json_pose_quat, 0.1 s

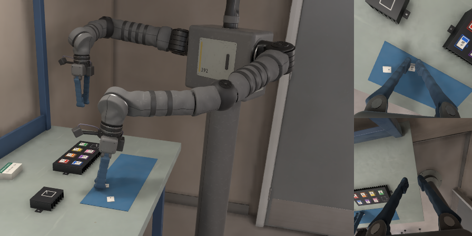R 488 -375 979, 0 0 -100, -87 -49 0, 28. L 721 33 867, 13 -11 -98, -65 -76 0, 14. Camera 1305 779 1404, -74 -59 -32, -64 77 6
{"right": {"position": [0.488, -0.375, 0.979], "rotation": [0.000, 0.862, -0.507, 0.001], "gripper": 0.028}, "left": {"position": [0.721, 0.033, 0.867], "rotation": [0.030, 0.934, -0.347, 0.082], "gripper": 0.014}}

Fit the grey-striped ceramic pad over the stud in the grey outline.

{"left": {"position": [0.716, 0.025, 0.888], "rotation": [0.030, 0.932, -0.351, 0.081], "gripper": 0.010}}
